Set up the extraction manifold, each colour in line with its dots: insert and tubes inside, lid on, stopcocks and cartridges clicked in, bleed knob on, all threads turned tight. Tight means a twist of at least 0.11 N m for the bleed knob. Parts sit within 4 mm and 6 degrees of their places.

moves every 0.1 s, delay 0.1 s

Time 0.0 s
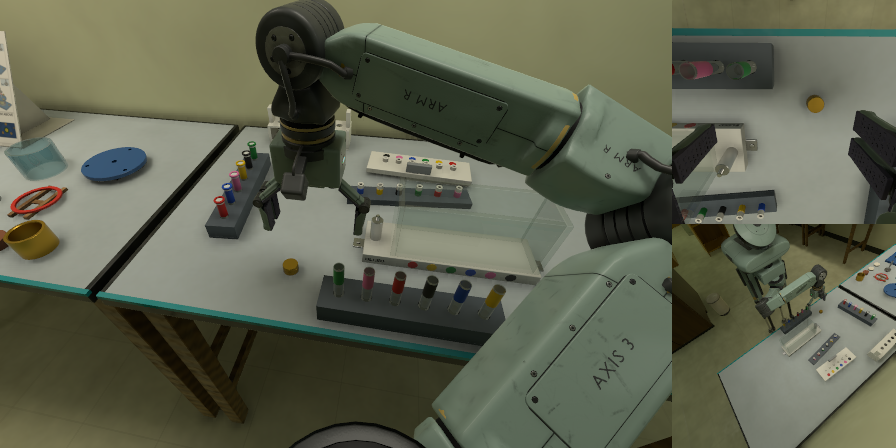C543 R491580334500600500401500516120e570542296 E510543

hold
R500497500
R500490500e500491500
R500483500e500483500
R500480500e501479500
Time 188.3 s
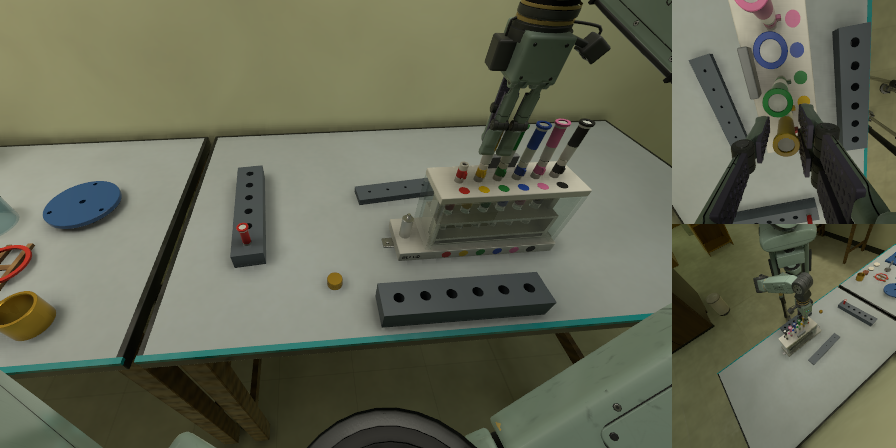C545 R559560356500600500491500400028e582535276 E526546

R477493503500498500500
R472494503
R464497501500497500500
R459501500500496500504
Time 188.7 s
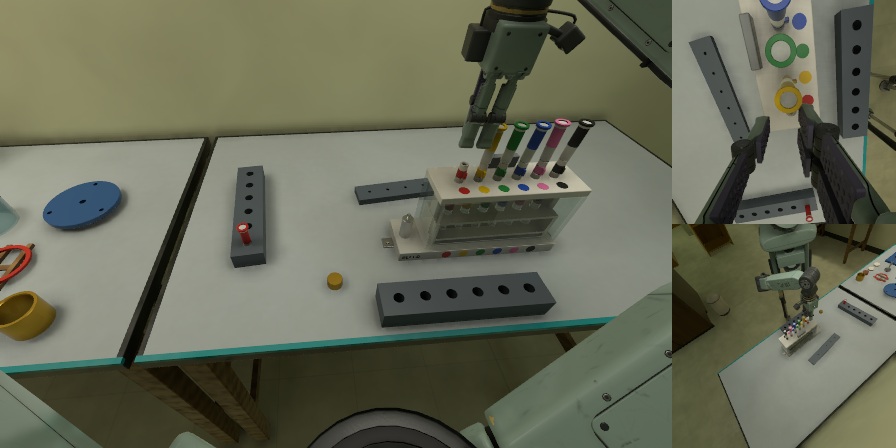C545 R550558357500600500493500400028e579533279 E526546

R453507498500494500500
R449512497500494500500e493502515
R446516495500494500500
R442519494500493501500
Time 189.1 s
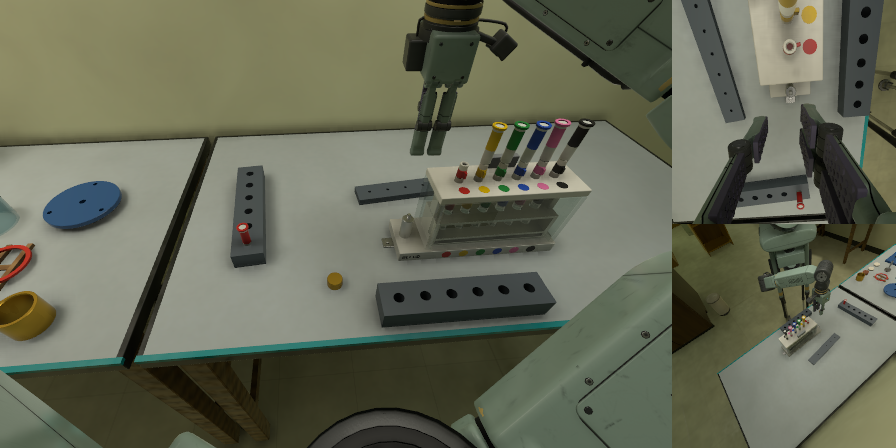C545 R530561356501600500501500400032e576531284 E526546

R440521493500492501500
R439523493500492501500
R439525492500492501500e484514533
R438526491500492501500e482519538
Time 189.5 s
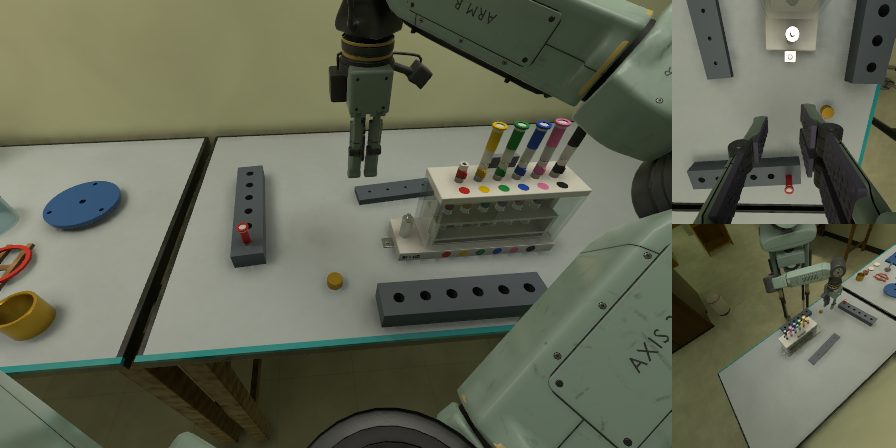C545 R506570353500600500512500401032e571531292 E526546

R440527492500492501500e477514536
R442526492500492500500e473506531
R445525492500493500500
R448524492500493501500
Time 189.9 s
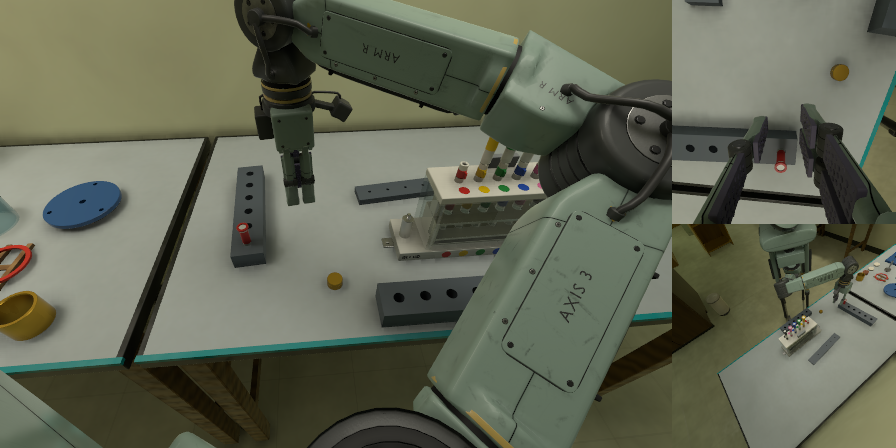C545 R481581349501600500524500403032e561537307 E526546

R453523493500493501500
R458521494500494501500
R467516495500496501500
R474512496500497501500
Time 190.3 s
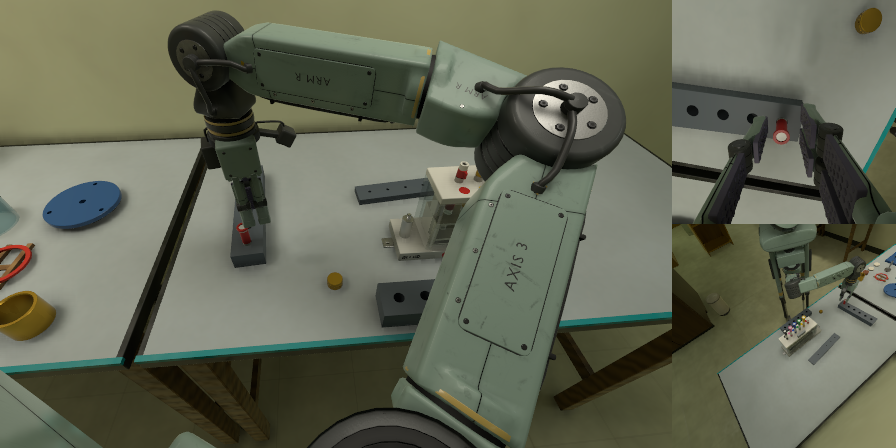C545 R462590346500600500532500405032e548538316 E526546

R486506498
R495502500
hold
hold
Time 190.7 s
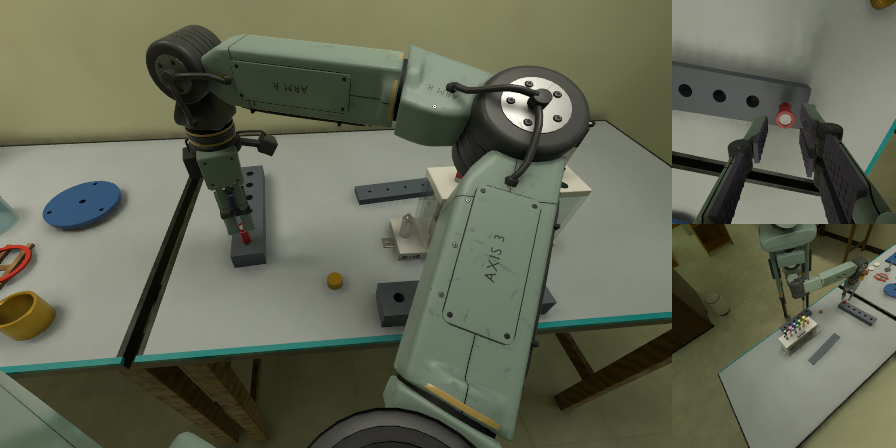C545 R457593345500600500534500406032e543538319 E526546

R500500500
R500499499500499500500
R501496494500497500500
R502493487500494500500
R503494482500492500500
